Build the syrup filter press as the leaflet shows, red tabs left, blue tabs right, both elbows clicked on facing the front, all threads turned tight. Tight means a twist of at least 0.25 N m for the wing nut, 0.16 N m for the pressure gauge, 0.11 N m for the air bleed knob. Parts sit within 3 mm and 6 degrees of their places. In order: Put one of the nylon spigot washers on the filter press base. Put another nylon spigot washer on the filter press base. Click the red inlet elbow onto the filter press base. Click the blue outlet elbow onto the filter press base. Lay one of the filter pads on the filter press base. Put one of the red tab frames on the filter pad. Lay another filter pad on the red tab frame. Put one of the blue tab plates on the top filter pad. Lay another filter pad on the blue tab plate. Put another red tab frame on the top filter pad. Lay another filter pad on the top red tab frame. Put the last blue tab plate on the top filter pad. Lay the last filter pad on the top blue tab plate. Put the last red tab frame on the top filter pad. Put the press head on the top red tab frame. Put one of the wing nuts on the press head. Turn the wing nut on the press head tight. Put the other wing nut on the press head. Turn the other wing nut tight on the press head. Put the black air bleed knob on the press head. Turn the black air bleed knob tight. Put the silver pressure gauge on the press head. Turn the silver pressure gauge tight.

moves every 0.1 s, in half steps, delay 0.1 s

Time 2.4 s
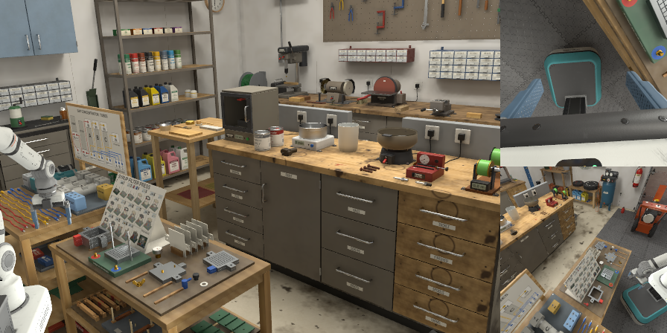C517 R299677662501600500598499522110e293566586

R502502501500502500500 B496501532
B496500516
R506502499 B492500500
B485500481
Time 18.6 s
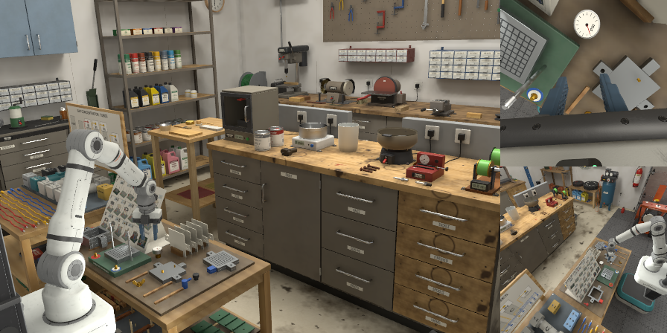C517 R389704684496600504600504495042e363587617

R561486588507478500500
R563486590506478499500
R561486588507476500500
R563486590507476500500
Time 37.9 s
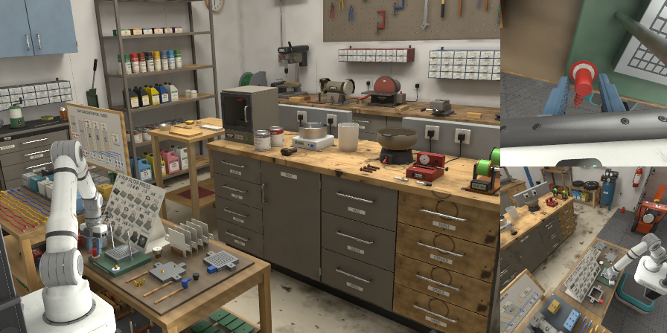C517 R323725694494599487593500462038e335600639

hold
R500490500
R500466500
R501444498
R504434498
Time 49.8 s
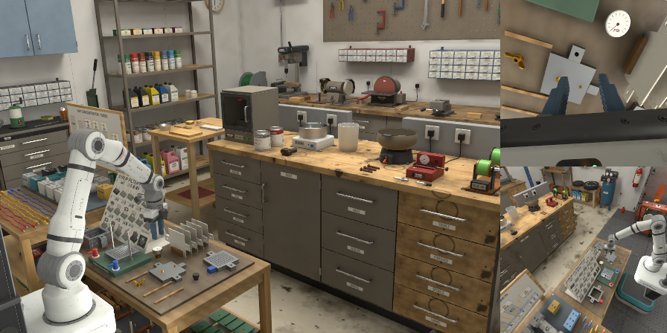C517 R400700680500600500546500589038e366586614

R522502547501536498500
R509502522500516500500
R501502506
hold
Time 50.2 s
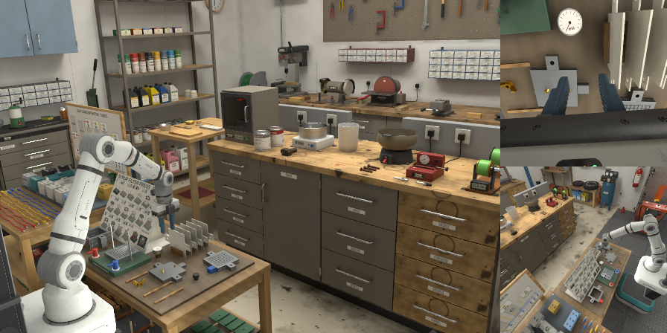C517 R406699690500600499570500572038e370591622

hold
R509504522501500498480
R519508544
R526518562500500500500
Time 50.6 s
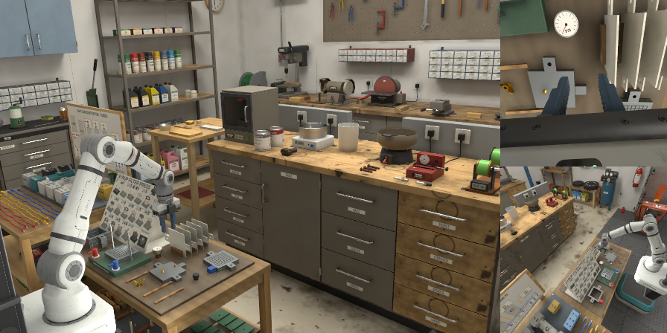C517 R408700694501600500570500572029e371593625

R528524563
R519536544
R507548520
R500546503
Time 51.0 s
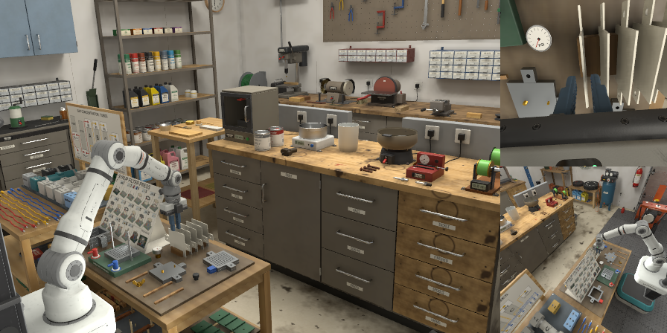C517 R412707704500600500570500572018e375601633

R500536500
R501522498
hold
hold
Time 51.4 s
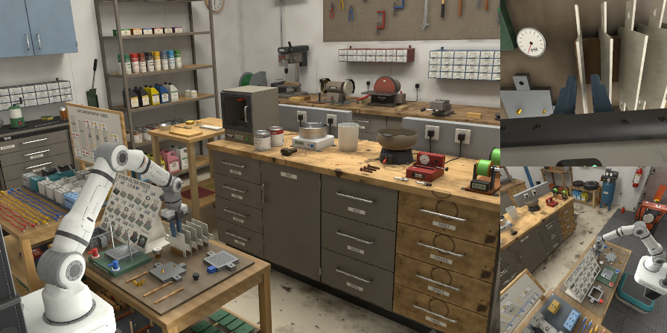C517 R412712704500600500570500572018e376603635

hold
R499502502500500500482
hold
hold
hold
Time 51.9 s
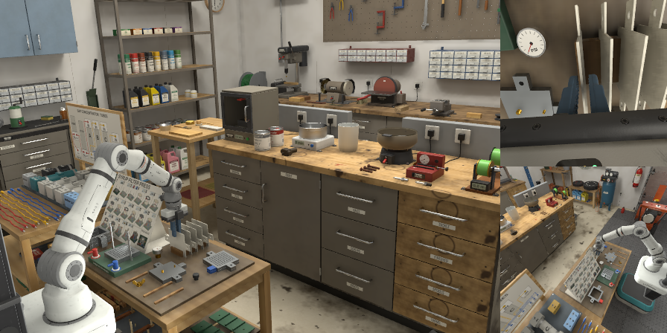C517 R412712704500600500570500572009e376603635

R501498498
R500482500503500500500
R502464501507500498500
R502450501508500496500
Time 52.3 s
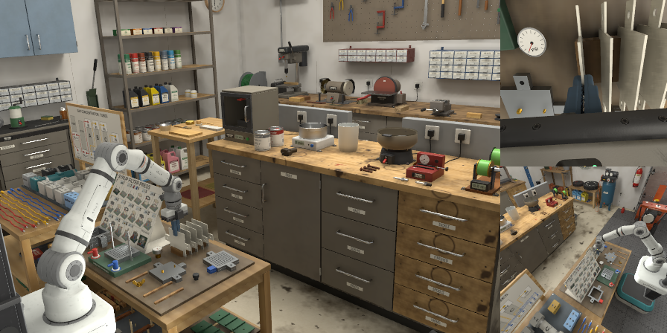C517 R412710704500600500570500572002e376602634

R503448502509500494500
R504446505510500493500
R500448503508502493500
R500448500504506491500
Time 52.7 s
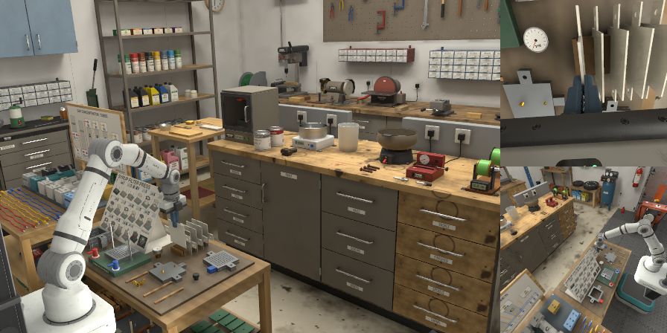C517 R412698704504600507570492571002e372595627

R499448494500510487500
R488452473490520477500
R474460451481530468500
R460480433476534459500
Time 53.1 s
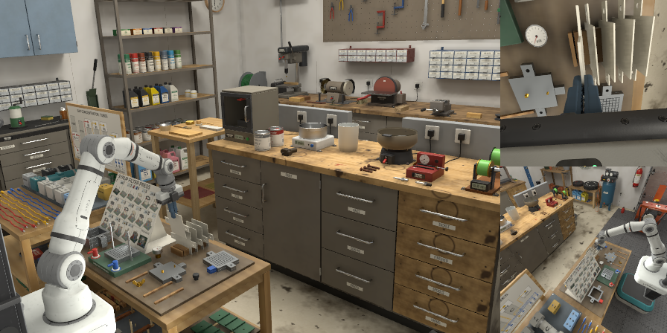C517 R412688702514599505574487566002e368592623

R452498424474532451500
R443508430478526443500
R435508444484518438500
R430506460495506434500
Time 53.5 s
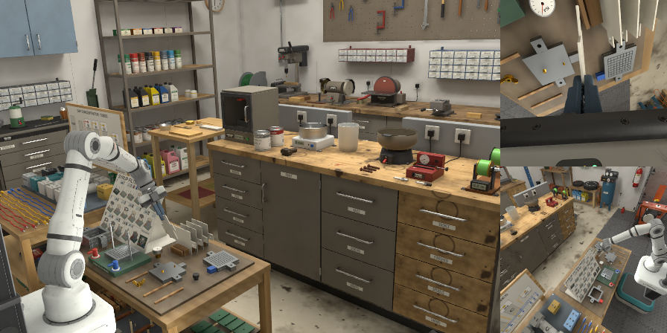C517 R400686686549585481579466551002e353588621

R428504476505496434500
R428504489515488436500
R430504497522480441500
R432504504530472447500
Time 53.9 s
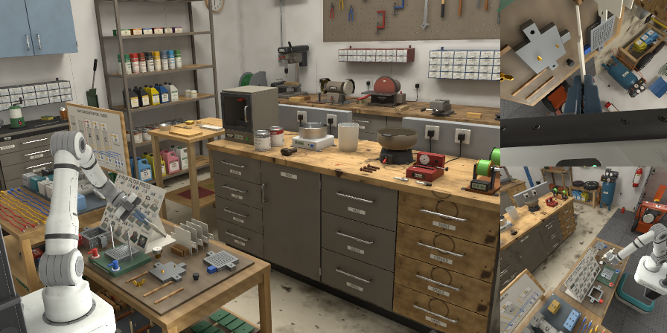C517 R387687682579559485557436551002e342589624

R431502508535468454500
R430504510537462460500
R429504512538458469500
R428504513541454478500
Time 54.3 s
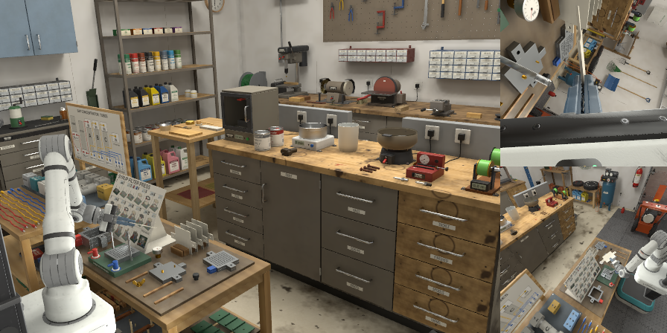C517 R370687684595525520515409539002e326593629

R428506513542450487500
R426508512542448494500
R427510510540450503500
R440518507530458507500
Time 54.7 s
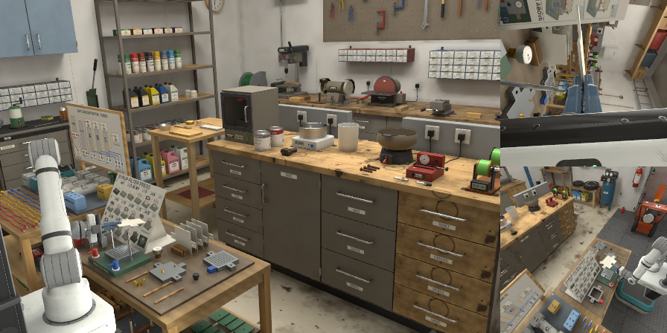C517 R357688687585507553498401516002e319596630

R456526505518468506500
R478522503508482503500
hold
hold
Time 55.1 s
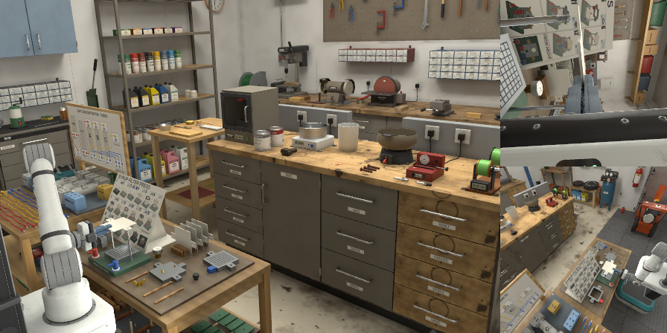C517 R347692688569500572500400500002e313601633

R500502500
hold
R499504502
R499508502502498501500
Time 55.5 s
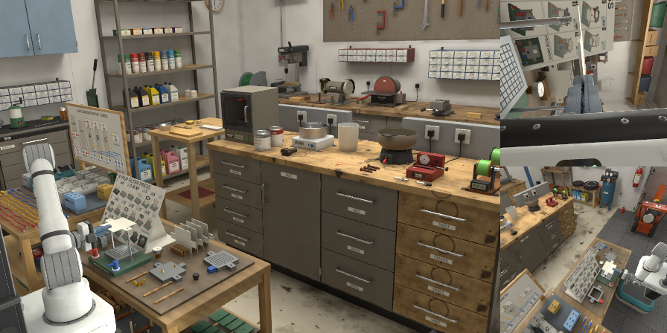C517 R347692688570500572500400500002e313601633

R500516500
R500524500
R500526500
R500526500
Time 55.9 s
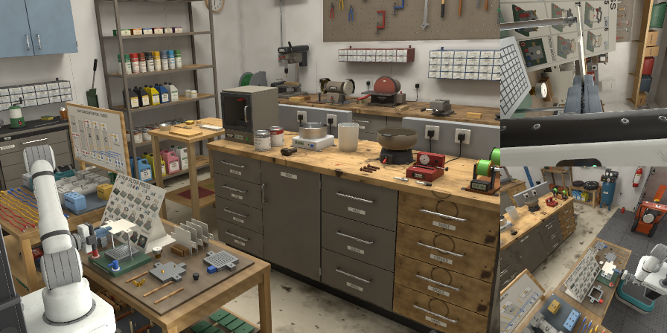C517 R346695688569500572501400499002e311604637

R500522500
R500518500
hold
R500504500
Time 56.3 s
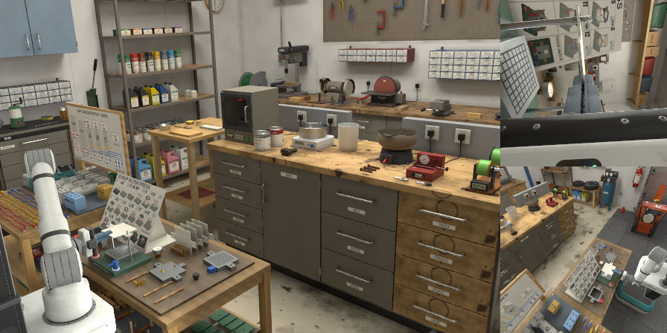C517 R346699688569500572501400499002e310607639

hold
hold
R500526500
R498548499
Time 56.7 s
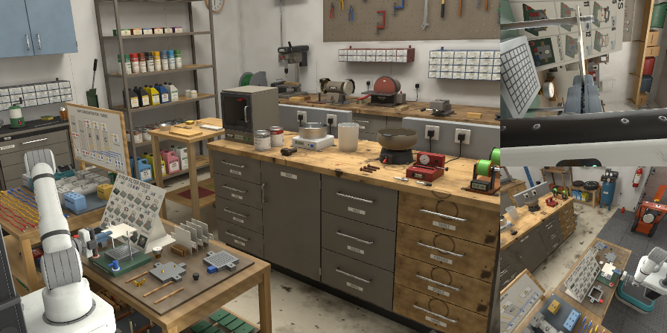C517 R346700688569500573501400499002e309609640

R500566500496500502500
R500568500494500505500
R500562500487500510500
R500554500482500517500
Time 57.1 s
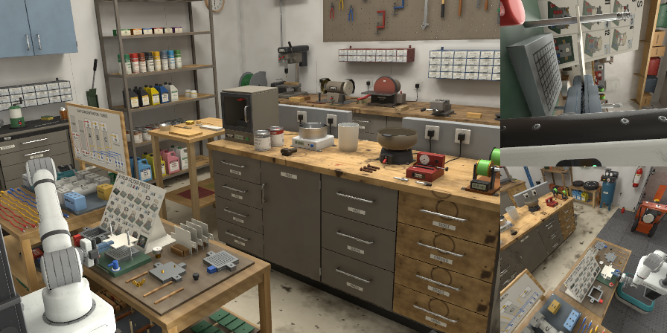C517 R346713688569506572504400504002e306618647

R501536498482500517500
R500524500485500514500
hold
R500504500498500503500
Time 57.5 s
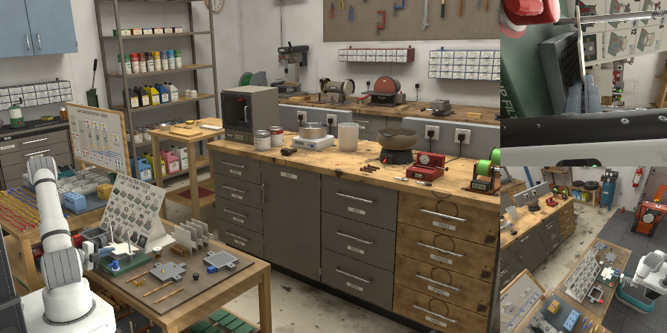C517 R346719688568519571514402514002e307615646

hold
hold
R500502500500500500511
hold
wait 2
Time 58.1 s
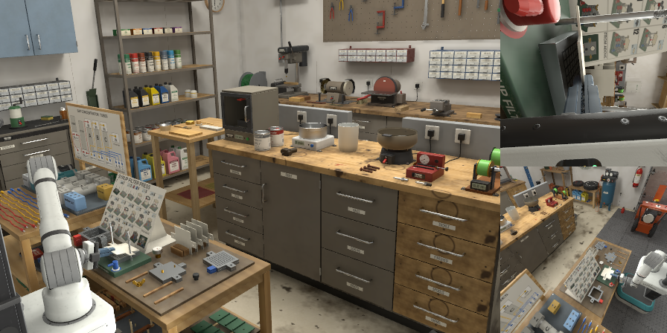C517 R346719688568520571514402514007e308615645

hold
hold
R492500491498498499500
R476496475495492496500
R461486476498498499500
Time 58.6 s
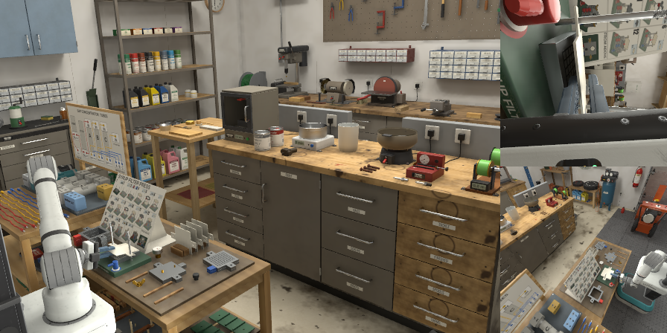C517 R346719688567520571514402514013e307615645

R453474492506516505500
R451468518515534516500
R457468538518546526500
R462470547519550534500
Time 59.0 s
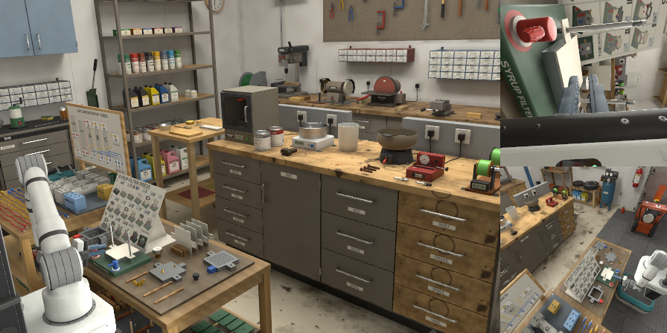C517 R337714686573520566519402509013e301611638

R464472548517550538500
R464474545514548541500
R461478546514546545500
R458484546511544548500
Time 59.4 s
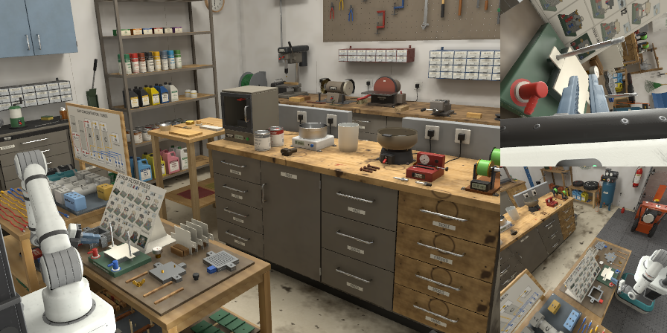C517 R329707696585535540543411486013e304607635

R455488546508542549500
R451492548506538552500
R447494550506536555500
R445496554505534556500
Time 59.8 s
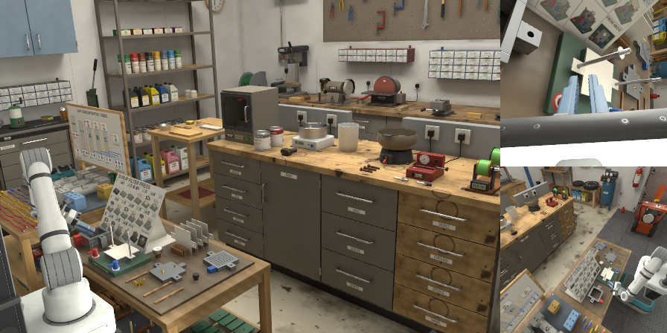C517 R320704706576562518564432464013e309605636

R441500556504532558500
R436504559503528560500
R434506561502526561500
R432508564502526561500
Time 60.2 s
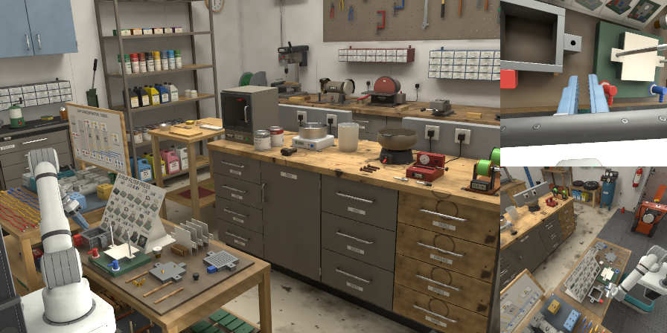C517 R306703719543590505576467444013e315608642

R429510564502524561500
R438520553500520553500
R459538534495514536500
R480540517496508519500
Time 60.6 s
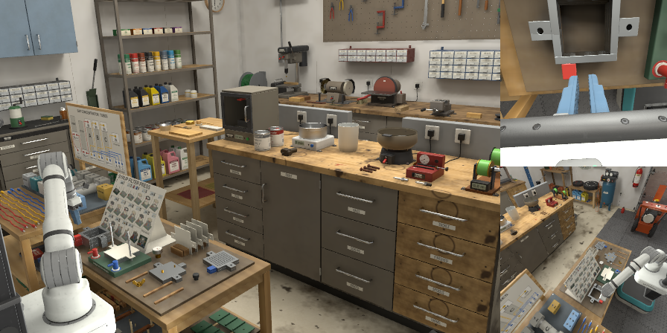C517 R293705731506600502573497432013e318615650

R491526506497502508500
hold
hold
R501504498
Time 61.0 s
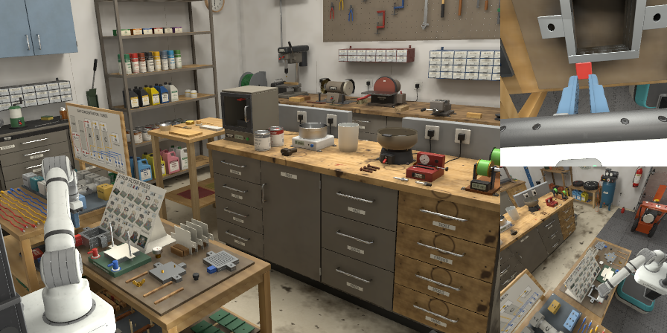C517 R291709733500600500572500431013e318617651

hold
R501504498500500500525
R498512499
R498524499
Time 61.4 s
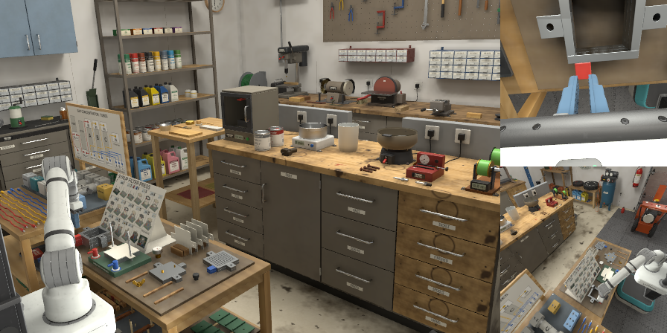C517 R291710733500600500572500431020e318617651

R497530498503500500500
R498534496
R498538496
R498544499
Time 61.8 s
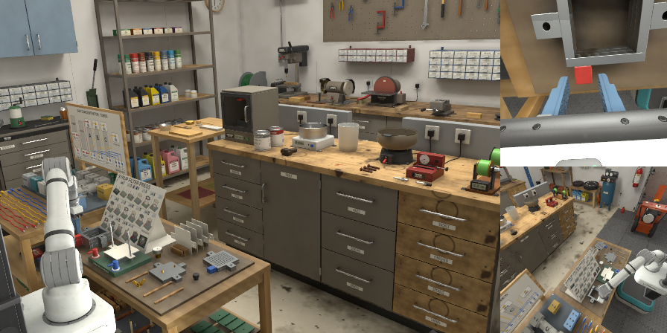C517 R290717732500600501572501431038e317619652

R499542502
R500536500
R500522500
hold
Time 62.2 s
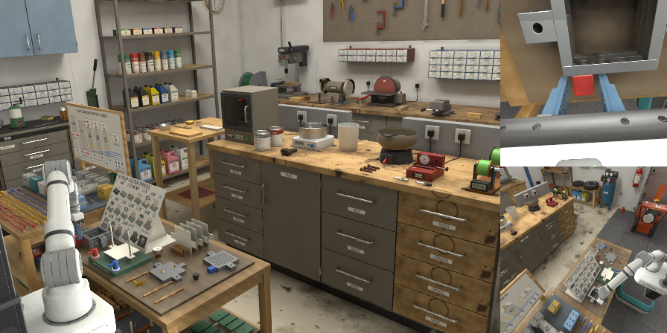C517 R290723732500600501572501431038e317622654

hold
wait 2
R501502498500500500462
hold
hold
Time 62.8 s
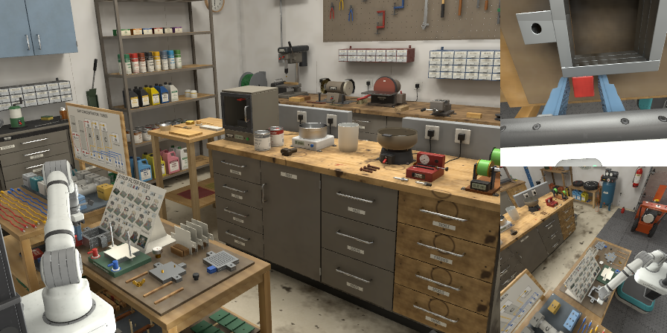C517 R290723732500600501572501431028e317622654

hold
R500502500
hold
R500490500
R500470500
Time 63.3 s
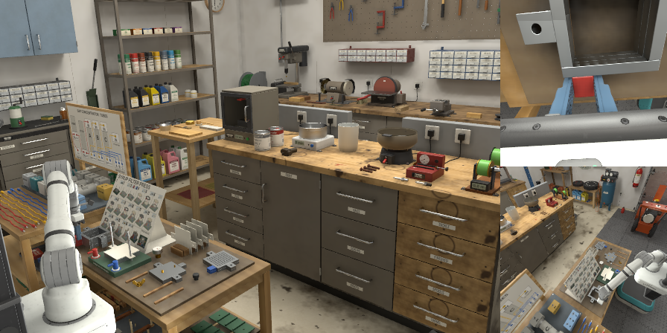C517 R290723732500600501572501431025e317622654

R505442496
R512420487
R522410477
R529406472
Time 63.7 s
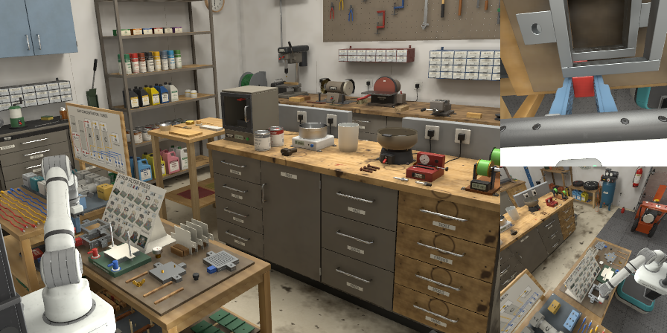C517 R293708730499600501572501431025e320613649

R538410463
R546420455
R558436443
R565454436
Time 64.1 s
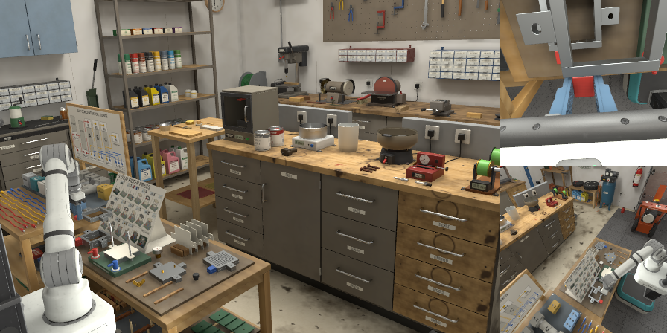C517 R302692721499600501572501431025e326600637

R573472430
R575486426
R575496426
R574500425
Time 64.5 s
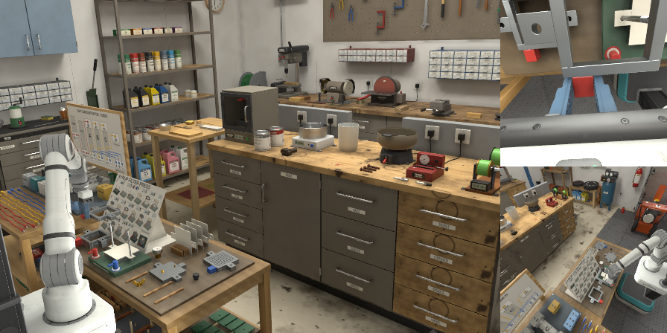C517 R315688707499600501572501431025e332591627

R575500424498500499500
R576498425
R565506436
R545518456
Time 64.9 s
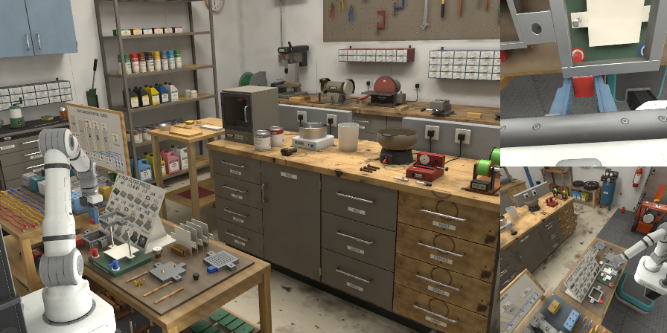C517 R332688690499600501572501431025e340582611

R525520476
hold
R502502497
hold
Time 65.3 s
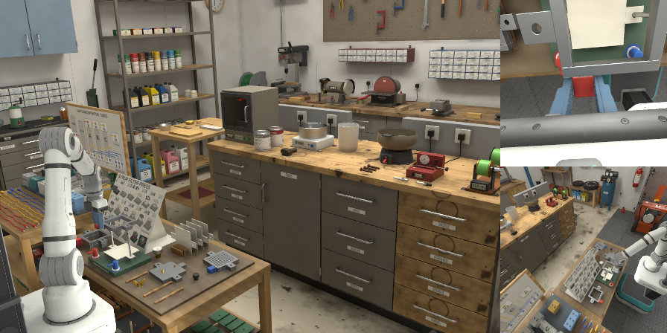C517 R335691687499600500572501431025e341582610

hold
R499504502502500497500
R497510500504500495500
R498516499
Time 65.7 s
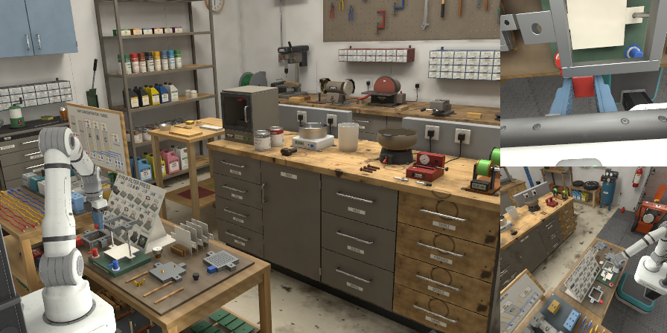C517 R335692687500600501572501431025e341582610

R500518500
R502522501
R500524500
R501522498
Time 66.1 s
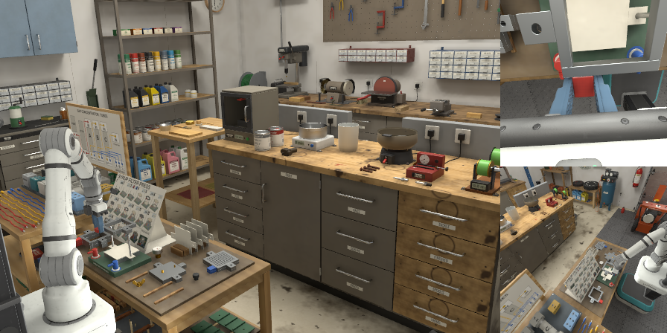C517 R335696687501600502572501431025e341583612

R501518498
hold
R500504500
hold
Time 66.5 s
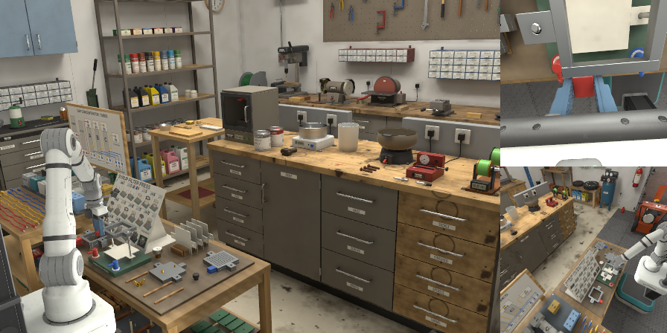C517 R335699687501600502572501431025e340584614

hold
R500524500
R500550500
R502570501500502497500
R502572501
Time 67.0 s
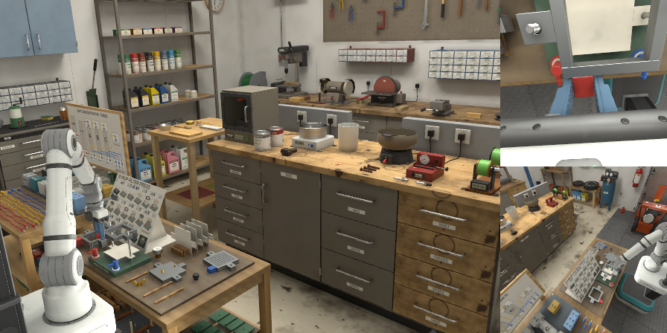C517 R335706687501600502572501431025e340586619

R501572498
R501568498
R501550498
R500530500501500498500
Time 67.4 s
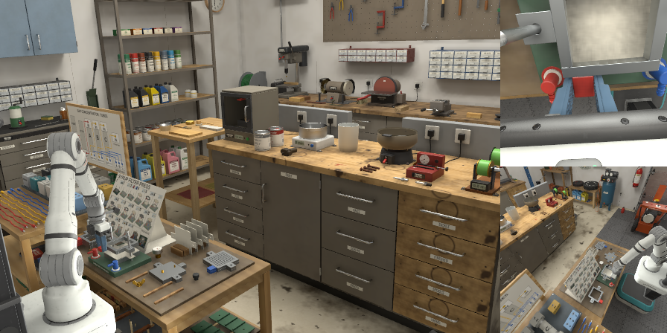C517 R335720687501600501572500430025e339591628

R500512500
hold
hold
R500504500500500500513
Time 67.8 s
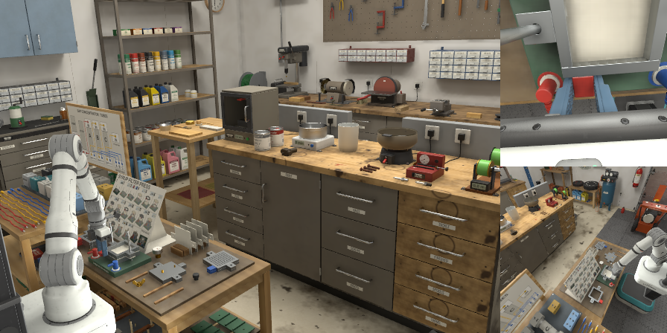C517 R335723688501600502572500430025e339592629

hold
hold
hold
hold
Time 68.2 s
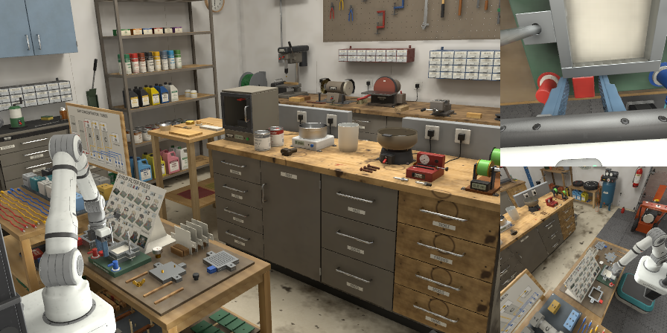C517 R335723688501600502572500430038e339592629

hold
R500490500
R500466500500498500500
R512448504500490500500
R529444512500476500500
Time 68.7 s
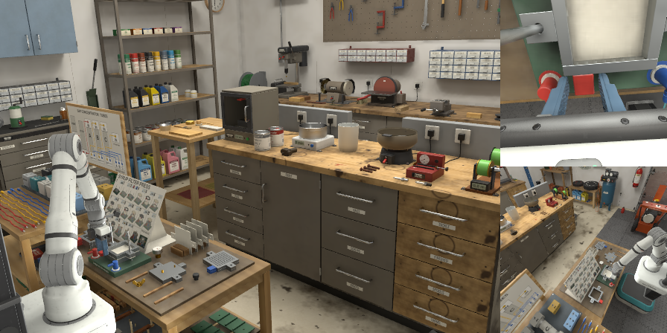C517 R335718688501600502572500431038e340590625

R553454522498462499500
R579464534498448499500
R597474540497442500500
R603478542497440500500
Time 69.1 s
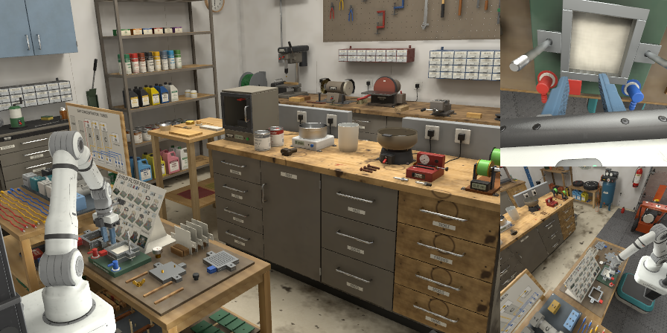C517 R345709692502600502587499451038e344588623

R603480540498438499500
R601478538500438500500
R604480535500438500500
R607482528500438500500
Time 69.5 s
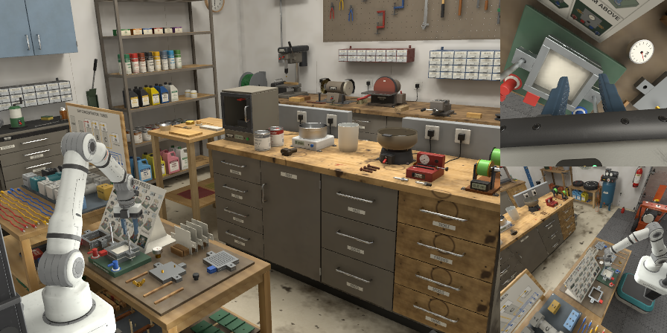C517 R369704701500600501600500498038e356592627

R608484513498438499500
R609486502500438500500
R608492489500438500500
R609496474500440500500
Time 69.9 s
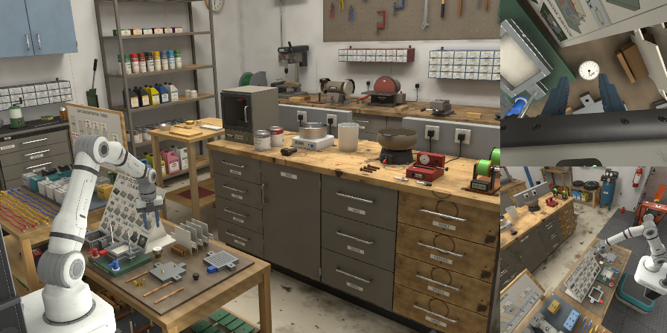C517 R389700703500600500593500536038e363594628

R597498468500446500500
R574500468500458500500
R547502478500474500500
R521502488501488498500
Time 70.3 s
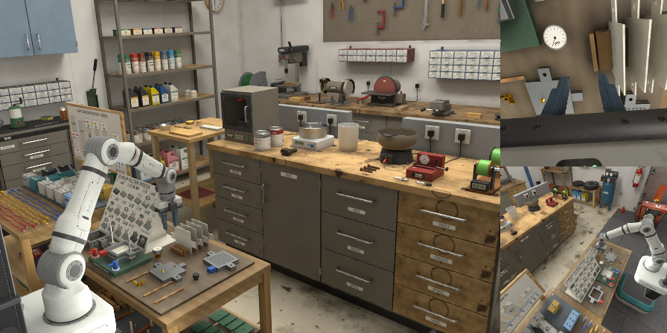C517 R409699697499600500573500568038e372595626

hold
hold
hold
hold
